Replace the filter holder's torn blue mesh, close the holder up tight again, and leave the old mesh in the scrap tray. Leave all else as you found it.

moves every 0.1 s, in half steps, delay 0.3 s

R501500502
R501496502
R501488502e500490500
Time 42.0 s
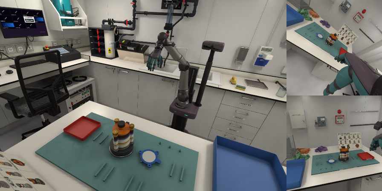C528 R527577512500600500452500412096t515488623i521606624m504606625r487607622l472604602e597585563

R501476502e500476500
R500464503e501462502
R500452503e500454500
R500440503e492450496
R501434502e489448495
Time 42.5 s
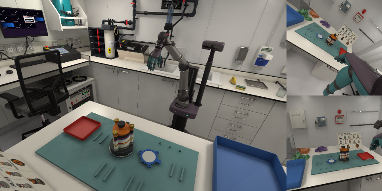C528 R527576512500600500452500412096t515488623i521606624m504606625r487607622l472604602e597584563

R501434502e489448495
R501440502e495446496
R501442502e499446498
R501442502e499446498
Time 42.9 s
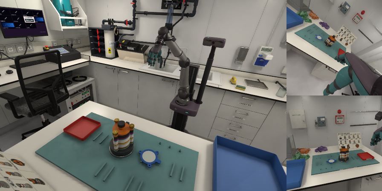C528 R527567512500600500452500412096t515488623i521606624m504606625r487607622l472604602e596576562

R501444502e501444502
R501444502e501444502
R500444503e501444502
R501442504e500444500
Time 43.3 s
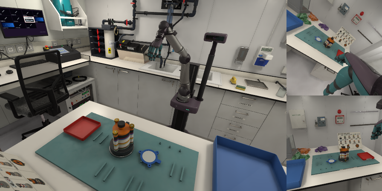C528 R527557512500600500452500412096t515488623i521606624m504606625r487607622l472604602e595567562

R500446503e503444500
R501446502e503444500
R501446502e504444502
R502442503e501444502
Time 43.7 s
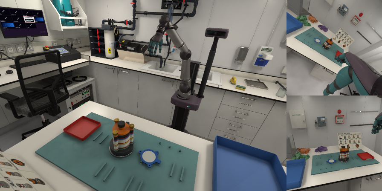C528 R527548512500600500452500412096t515488623i521606624m504606625r487607622l472604602e595558562

R502442503e500444500
R501444502e500444500
R501444502e500444500
R501444502e500444500
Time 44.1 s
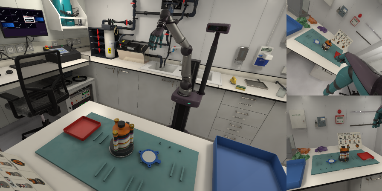C528 R527539512500600500452500412096t515488623i521606624m504606625r487607622l472604602e595548562

R500448503e507444502
R501458502e515442507
R501470502e515456507
hold
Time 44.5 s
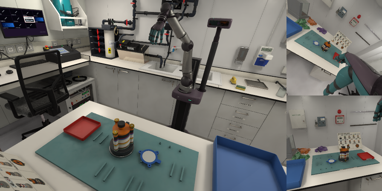C528 R527530512500600500452500412096t515488623i521606624m504606625r487607622l472604602e595539562

hold
hold
hold
B502498500
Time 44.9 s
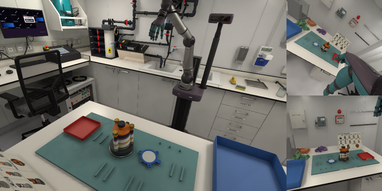C528 R527524512500600500452500412096t515488623i521606624m504606625r487607622l472604602e597532563

B506494501
B512488501
B519482502
B526476502
B531470503
